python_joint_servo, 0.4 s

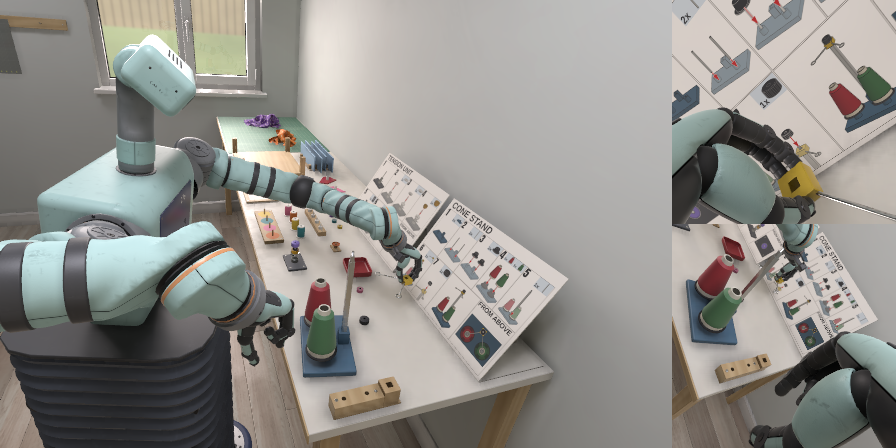R joints 75 132 -58 131 155 -62 -15, 331 -336 312, 0 0 -100, 69 72 0, 18, tips 13 18 104, 13 61 105, 5 37 62. L joints 73 32 -54 76 66 -107 113, 642 136 112, 1 0 -100, -88 -47 -1, 21, tips 12 -22 104, 21 -55 105, 6 -56 105. Torso joints 235. Base. Camera 377 -724 701, 7 89 -46, 100 -3 8
right.servo_j([1.306, 2.297, -1.019, 2.288, 2.706, -1.076, -0.258])
right.gripper.move(0.018)
right.move_thumb(0.013, 0.018, 0.104)
right.move_index(0.013, 0.061, 0.105)
right.move_middle(0.005, 0.037, 0.062)
left.servo_j([1.268, 0.564, -0.944, 1.321, 1.159, -1.875, 1.970])
left.gripper.move(0.021)
left.move_thumb(0.012, -0.022, 0.104)
left.move_index(0.021, -0.055, 0.105)
left.move_middle(0.006, -0.056, 0.105)
torso.move(0.235)
base.move(0.000, 0.000, 0.000)

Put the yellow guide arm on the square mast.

right.servo_j([1.305, 2.296, -1.021, 2.288, 2.704, -1.074, -0.259])
right.move_thumb(0.013, 0.019, 0.104)
left.servo_j([1.400, 0.526, -0.879, 1.371, 1.350, -2.107, 2.036])
left.gripper.move(0.006)
left.move_thumb(0.015, -0.039, 0.099)
left.move_index(0.019, -0.047, 0.103)
left.move_middle(0.005, -0.049, 0.102)
